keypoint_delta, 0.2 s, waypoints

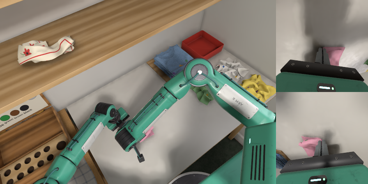R -61 913 355, 16 93 32, -76 32 -56, 2. L -126 913 440, 31 94 12, 76 -32 57, 3. Base. Camera 938, -5 81 58, 100 7 0

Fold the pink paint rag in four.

R502500502497501497503499503 L500500501497502497504499502 B500500500
